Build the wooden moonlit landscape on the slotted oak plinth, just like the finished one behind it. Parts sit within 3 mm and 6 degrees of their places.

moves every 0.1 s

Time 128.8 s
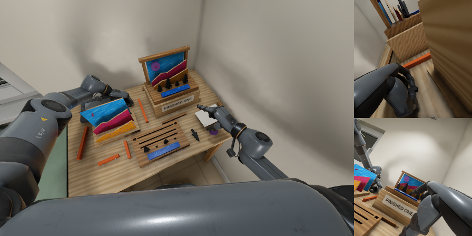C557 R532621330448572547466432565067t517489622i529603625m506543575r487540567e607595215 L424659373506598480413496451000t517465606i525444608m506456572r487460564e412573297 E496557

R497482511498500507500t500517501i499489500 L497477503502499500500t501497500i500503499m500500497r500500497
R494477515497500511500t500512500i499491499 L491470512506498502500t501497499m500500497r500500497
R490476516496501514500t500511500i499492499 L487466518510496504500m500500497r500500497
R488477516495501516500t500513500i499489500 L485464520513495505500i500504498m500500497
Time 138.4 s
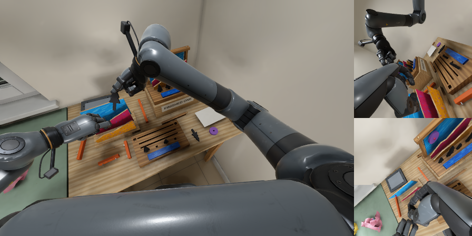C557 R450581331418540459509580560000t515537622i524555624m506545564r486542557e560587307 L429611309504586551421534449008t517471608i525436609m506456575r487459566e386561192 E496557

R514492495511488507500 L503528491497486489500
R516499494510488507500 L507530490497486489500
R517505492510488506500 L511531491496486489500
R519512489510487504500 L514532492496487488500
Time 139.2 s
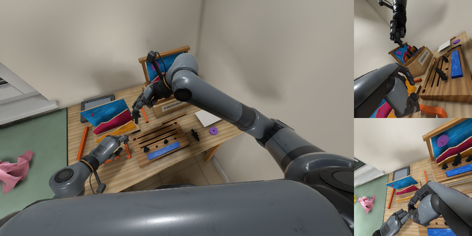C557 R466595321432549445479559578000t516537622i524555624m506545564r486542557e580595295 L442639303517588545463548420008t517471608i525436609m506456575r487459566e403581182 E496557

R517542486505497493500 L518523499497493491500
R515544486504499491500 L513517500498495494500
R513544487504501490500 L508510500499497497500
R511545488503503489500
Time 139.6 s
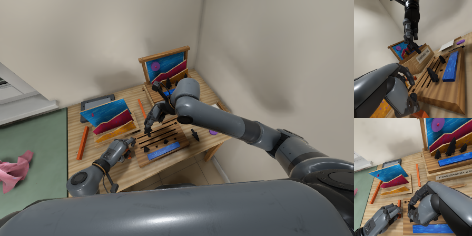C557 R473615315440561448486556582000t516537622i524555624m506545564r486542557e587599288 L447646303521587544472548417008t517471608i525436609m506456575r487459566e410588182 E496557

R508542490503504490500
R505538493502504492500t508520492 L500500500
R503530496501504494500
R502521498501503496500e499502498 L500500500
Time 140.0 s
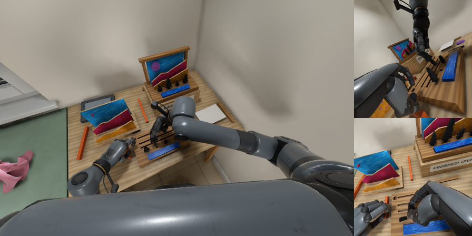C557 R476630313444568453497555584000t517537623i524555624m506545564r486542557e588602283 L447646302521587544472548417008t517471608i525436609m506456575r487459566e411588182 E496557

R501512499
R500505500500501499500
hold
hold
hold
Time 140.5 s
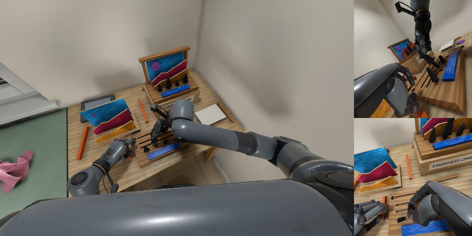C557 R476632313444569454499554584000t517537623i524556624m506545564r486542557e588602283 L447646302521587544472548417008t517471608i525436609m506456575r487459566e411588182 E496557

R500501500
R500503499501499499500
R500505498502499498500
R499505498501499498500
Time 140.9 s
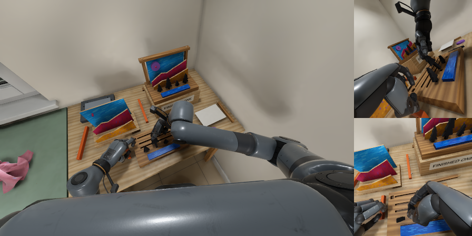C557 R476634312446571455499553585000t517537623i524556624m506545564r486542557e588602283 L447646302521587544472548417008t517471608i525436609m506456575r487459566e410588182 E496557

R500505499
R500504500
hold
R500501501501500500500
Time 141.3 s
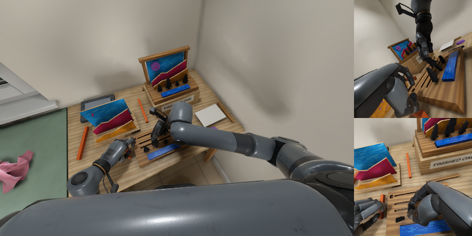C557 R476635312446571455499553585000t517537623i524556624m506545564r486542557e587602283 L447646302521587544472548417008t517471608i525436609m506456575r487459566e410588182 E496557

R500501502
R500501501502500501500
R500501499505500503500
R502500496508500504500
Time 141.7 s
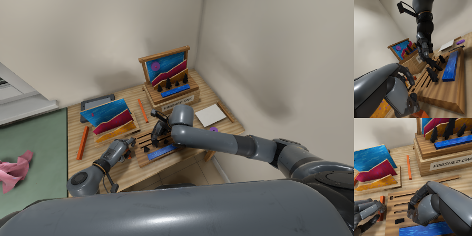C557 R476636312445572459498548588000t518537623i524556624m506545564r486542557e589603282 L447646302521587544472548417008t517471608i525436609m506456575r487459566e411588181 E496557

R503499494508500504500
R503499494508500504500
R502500494508500504500
R502500494507500504500
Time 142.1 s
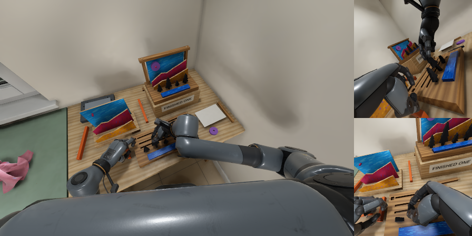C557 R477635310440573467495537593000t518537623i524556624m506545564r486542557e592604276 L447646302521587544472548417008t517471608i525436609m506456575r487459566e411588182 E496557

R503501495507500503500t505520493
R503501495507500503500
R502502495506500503500
R502502495506500503500
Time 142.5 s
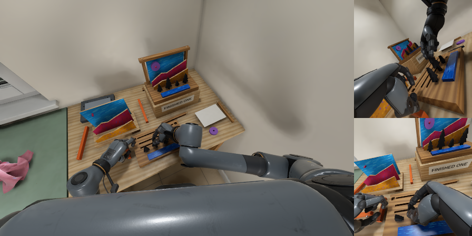C557 R478636308437573475493527596000t517536623i524555624m506545564r486542557e595605270 L447646303521587544472548417008t517471608i525436609m506456575r487459566e410588182 E496557

R502503496506500503500
R502503496504500502500e505500491
R501503497502500501500e503499496
R500503499e501500498
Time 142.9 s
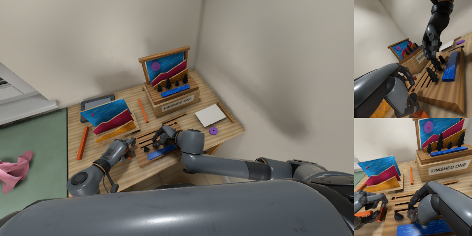C557 R478637307435573478492522597000t517536623i524555624m506545564r486542557e597605266 L447646303521587544472548417008t517471608i525436609m506456575r487459566e411588182 E496557

R500504500e500501498
R500503500e500501499
R500502500e500500499
hold
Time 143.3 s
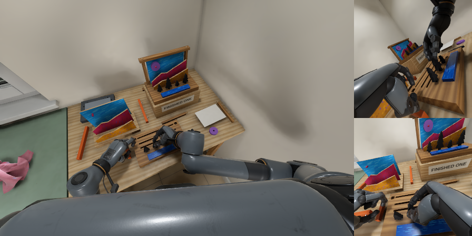C557 R478638307435573478492522597000t517536623i524555624m506545564r486542557e597606265 L447646302521587544472548417008t517471608i525436609m506456575r487459566e411588182 E496557

hold
Rt505520492i498481491
Rt502510497i499490496
Rt500499500i500501500
hold
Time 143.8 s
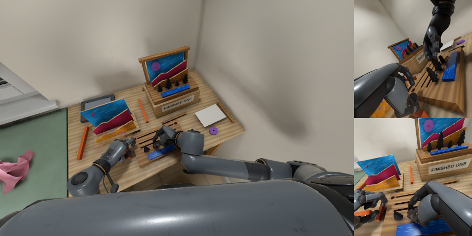C557 R478638307435573478492522597000t517536623i524556625m506545564r486542557e597605265 L447646302521587544472548417008t517471608i525436609m506456575r487459566e411588182 E496557

Rt500498500i500501500
Rt500498500i500501500
Rt500497500i500503500
Rt501494500i501507500m500499505r500499504
Ri501506500m500500506r500499505
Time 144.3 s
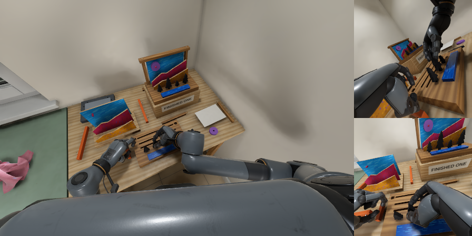C557 R478638307435573478492522597005t517531623i525560625m506545565r487542557e597605265 L447646302521587544472548417008t517471608i525436609m506456575r487459566e411588182 E496557

Rt500497500m500500506r500499505
Rm500500506r500499505
R503495501m500499505r500499505
R509489504
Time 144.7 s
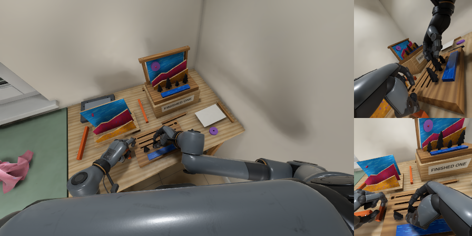C557 R479638307435573478492522597009t517528623i525564625m506544573r487541564e598605265 L447646302521587544472548417008t517471608i525436609m506456575r487459566e411588182 E496557

R511482510501502501500m500500502
R508476518503505502500r500500501
R501472525505509504500e496501506
R493472531507512505500 Li500501500
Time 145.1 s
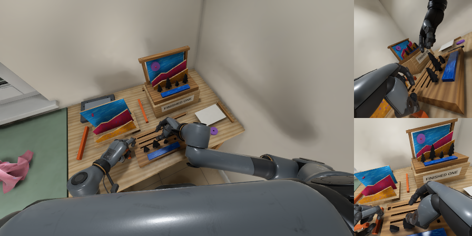C557 R482629313433572484497519598009t517528623i525564625m506544575r487540566e599603267 L447646303521587544472548417008t517471608i525436609m506456575r487459566e410588182 E496557

R488472533507514505500 L500495503500500499500t500499499i500502499
R487473533507515505500 L501487508501499497500t501496498i500504498m500500498r500500498
R483475531505514502500e465512517 L505480515502499495500t500499499i500501499m500499500r500501500
R478476529503513498500e458507529 L510475521503498494500t500498499i500502499m500500499r500500499
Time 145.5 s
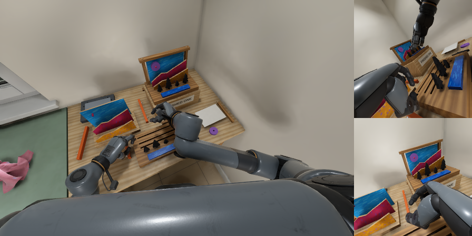C557 R475616330427567508519509598009t517528623i525564625m506544575r487540566e587609272 L448641306524586545475551418005t518469607i525439607m506456574r487460565e406588185 E496557

R479475526498508495500 L516473527503498492500t499501501i500498501m500500501r500500501
R485473519491500494500 L521474531503499491500
R494467516489496497500 L527475532503500492500m500500501r500500501
R503461517491496502500 L532479531501501492500e473505554
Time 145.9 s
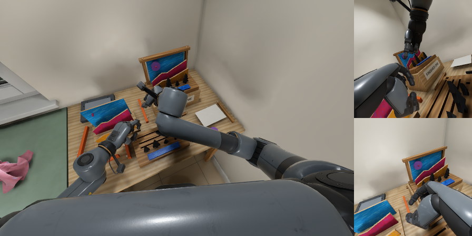C557 R469603339431573505524516596009t517528623i525564625m506544575r487540566e573607286 L458629319534580549483557420006t517469607i525437608m506456575r487460566e396590200 E496557

R510457516494496504500 L535482529500502493500e477504559
R515455513496495504500 L537484528499502493500e485506559
R517462506498491502500 L539487525498504494500
R518472497499486499500 L542489522497505496500
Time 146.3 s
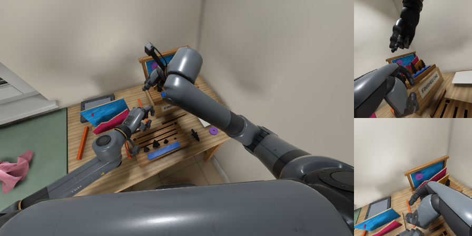C557 R474585343428569493514524596009t517528623i525564625m506544575r487540566e572601293 L475622331544577547486557419006t517469607i525437608m506456575r487460567e388592226 E496557

R515484492501485498500 L545491519497506498500
R512494490502487497500 L547493517496507499500
R508501491502490498500 L548496513496509500500e511500557
R505504494501493498500 L548500510495510502500
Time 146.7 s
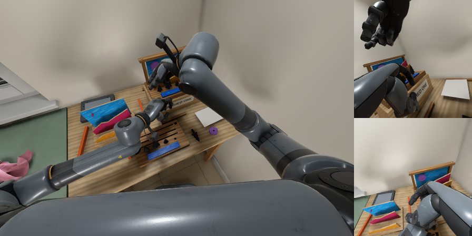C557 R480581339434572481496522597009t517528623i525564625m506544575r487540566e577599293 L495620338550578537478553418006t517469607i525437608m506456575r487460567e391594251 E496557

R502504497500496499500 L548504506494510504500
R501501499 L548507503494512507500
L545511500494513509500
L538515497495512510500e523482546
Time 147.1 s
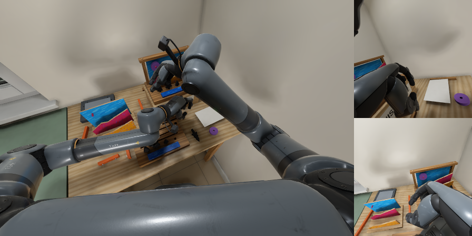C557 R480582338435573479493522597009t517528623i525564625m506544575r487540566e578599292 L514623340548584523462544419006t517469607i525437608m506456575r487460567e401591274 E496557

R500500500 L531518494495511512500
L524520493496511513500
L518522492496511513500
L512525493497510514500
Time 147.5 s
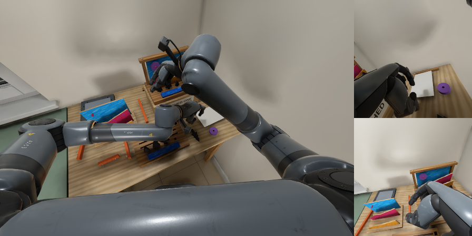C557 R480583338435573479493522597009t517528623i525564625m506544575r487540566e578599292 L527633336533594508439527425006t517469607i525437608m506456575r487460567e410583290 E496557

L506527494497509515500
L500529494498508515500
L495529495498507514500
L491527495498506512500e512490511
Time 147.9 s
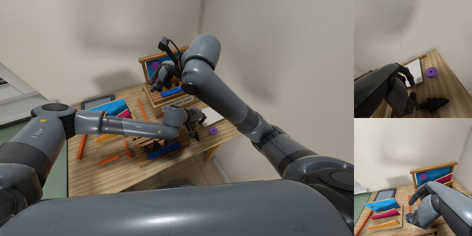C557 R480583338435573479493522597009t517528623i525564625m506544575r487540566e578599292 L527646333512599501426510433006t517469607i525437608m506456575r487460567e417577297 E496557

L491522496499505509500e508492508
L492516498500503506500
L495510499500501504500
L498503499
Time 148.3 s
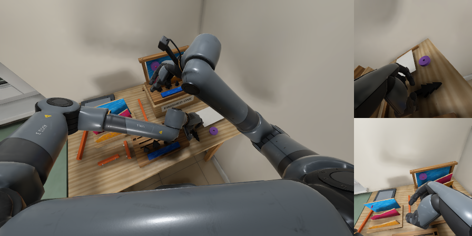C557 R480582338435573479493522597009t517528623i525564625m506544575r487540566e578599292 L523654332501600500423501437006t517469607i525437608m506456575r487460567e420575299 E496557

hold
hold
L500500500
L500502500500501500500
L500504500
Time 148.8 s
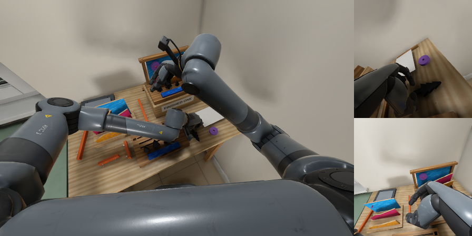C557 R480582338435573479493522597009t517528623i525564625m506544575r487540566e578599292 L523654332501600500422501437006t517469607i525437608m506456575r487460567e420575300 E496557

L501505500
L501505500
L500504500
L499504500
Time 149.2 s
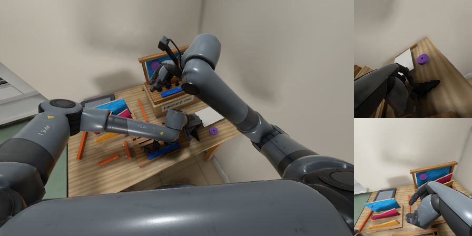C557 R480582338435573479493522597009t517528623i525564625m506544575r487540566e578599292 L523656332501600500422501437006t517469607i525437608m506456575r487460567e421577299 E496557

L500505500
L500505499
L500504499
L500504500
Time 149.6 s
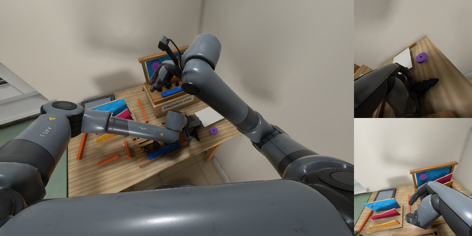C557 R480582338435573479493522597009t517528623i525564625m506544575r487540566e578599292 L523658332501600500422501437006t517469607i525437608m506456575r487460567e421578299 E496557

L500505500
L500505500
L500499500
Li500500501
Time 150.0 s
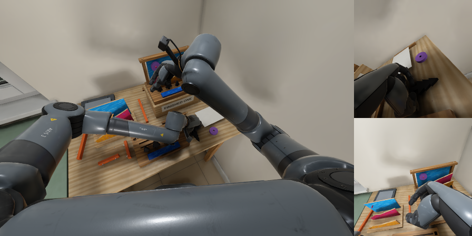C557 R480582339435573479493522597009t517528623i525564625m506544575r487540566e578599293 L523659332501600500422501437006t517470607i525437608m506456575r487460567e421578299 E496557

Lt501501501
hold
hold
hold
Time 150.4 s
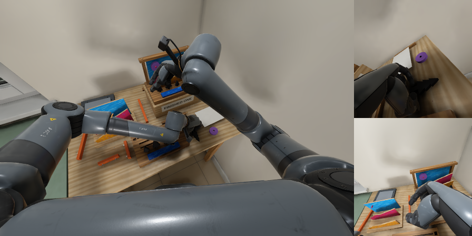C557 R480582339435573479493522597009t517528623i525564625m506544575r487540566e578599292 L523659332501600500422501437007t518470608i525437609m506456575r487460567e421578299 E496557

Lt500495500i500505500
hold
Li500505500
Lt500497500i500505500
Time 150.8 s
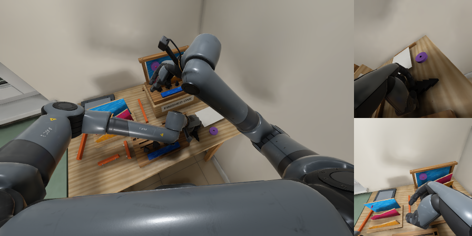C557 R480582338435573479493522597009t517528623i525564625m506544575r487540566e578599292 L523659332501600500422501437000t518466608i525442609m506456575r487460567e421578298 E496557

Li500503500
Lt500500498i500503498
Lt501496497i500505496m500500497r500500497
Lt501493496i499508495
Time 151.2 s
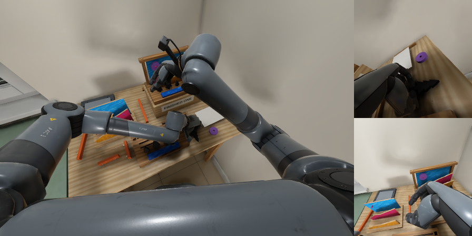C557 R480582338435573479493522597009t517528623i525564625m506544575r487540566e578599292 L523659332501600500422501437000t518466607i525444608m506456573r487460565e421578298 E496557

R501499502501501500500 L500500500i499507496m500500497r500500497
R505496507502505500500 Lt501492497i499508496m500500497r500500497
R509493513503508501500t500498500i500502500 Lt501491497m500500497r500500497
R512491518504512501500 Lm500500497r500500497
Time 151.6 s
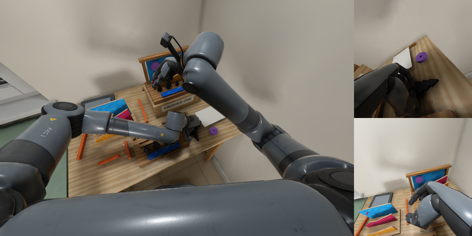C557 R483580343433573487501519598011t517527623i525565625m506544575r487540566e579599292 L523659332501600500422501437000t517465607i525444609m506456569r487460561e421578298 E496557

R516490522505514501500 Li499509495m500500497r500500497
R519489524507516502500
R522489524507517502500 L500496500m500500497r500499497
R525490523507516503500 L500487500
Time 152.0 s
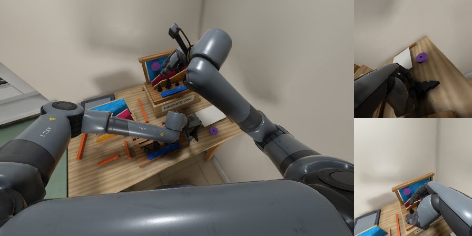C557 R492575354430571511525510596012t517526623i525566625m506544575r487540566e580599292 L523657332501600500422501437000t516465607i525445609m506456566r487459558e421578298 E496557

R527492522508516503500 L499476500499498500500m500500497
R529494521509516503500 L497467499496494500500m500499498r500499499
R532495520511515504500 L494463500494489499500
R534498518512513504500e517507479 L490464500492486499500e488479503
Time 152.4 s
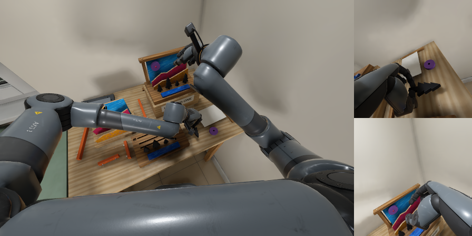C557 R505572364432563536545498589012t517526623i525566625m506544575r487540566e585601287 L521643332502600494430497429000t516464607i525445609m506455564r487458557e417571300 E496557

R536503515513511505500e520509472 L487466499491486499500e488478502
R536509511515508505500e521512461 L486470499491486500500
R531515504516503505500e520513453 L484473498490486500500
R522520496515496504500 L483475498489486499500
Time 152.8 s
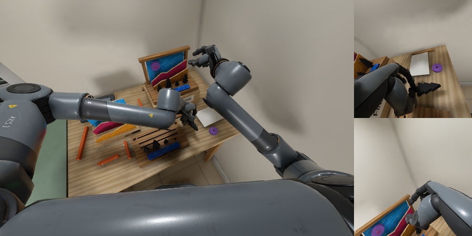C557 R519576369431548554553483583012t517526623i525566625m506544575r487540566e594605271 L515630331506598480447487416000t516464607i525445609m506455564r487458557e411563300 E496557

R511522488513490503500 L482477499488487499500
R501522482511486504500 L481478499488488500500
R495521478509484504500 L480478499487488500500
R492518476508484504500 L480480499487488499500
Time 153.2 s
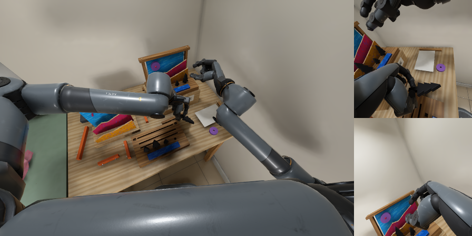C557 R519585360418537544535472589012t517526623i525566625m506544575r487540566e600607252 L506620330513592464463471412000t516464607i525445609m506455564r487458557e405556297 E496557

R490515474506483505500 L479481498486489499500
R488512473505483505500 L478482498486491499500
R488510471505483506500 L477484499485492500500
R488509470505483507500 L476486499484492500500
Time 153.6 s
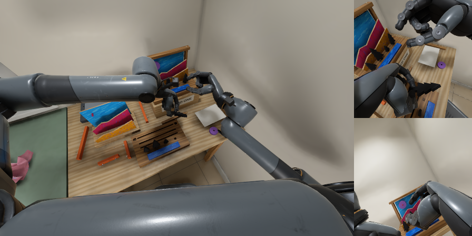C557 R513590347407527524514466593012t517526623i525566625m506544575r487540566e605603243 L497612328520583447475452416000t516464607i525445609m506455564r487458557e399550293 E496557

R488511468504483506500 L477489499485493499500t503492497r500499500
R489516466503484505500 L481494499486495499500
R489521466502485503500 L486498499489497499500e497496497
R489523472501489500500 L492503499492499500500
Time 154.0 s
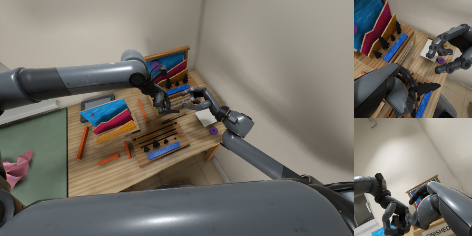C557 R509598332402521503495463593012t517526623i525566625m506544575r487540566e611598239 L490610327526571435480438424000t516464607i525445609m506455564r486457557e395548290 E496557

R489521480501493497500 L496504500495499500500
R490517487501496496500
R492510493501498497500
hold
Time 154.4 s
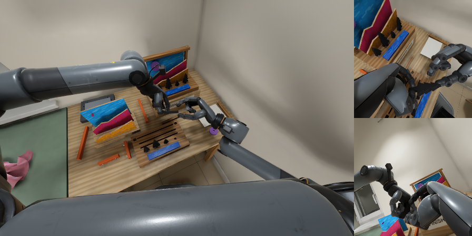C557 R505604327403525499489462592012t517526623i525566625m506544575r487540566e611598238 L489611327527569433480435426000t516464607i525445609m506455564r486457557e395548290 E496557

hold
hold
hold
R496500497499506498500
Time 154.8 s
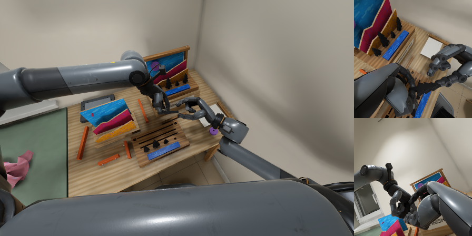C557 R505604327403525499489462592012t517526623i525566625m506544575r487540566e611598238 L489611327526569433480436426000t516464607i525445609m506455564r486457557e395548290 E496557

R492500493498513497500
R491499492498515497500
R492499493499514497500 Lt504493497i499509494
R490501497499509498500
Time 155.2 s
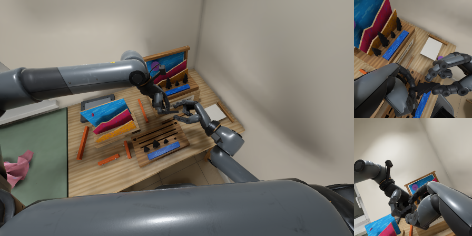C557 R501604324406530519508464593012t517526623i525566625m506544575r487540566e598606224 L489611327526569433480436426000t517464607i525445609m506455564r486457557e396548290 E496557

R488503502
R490503503
R494502501
R498501500
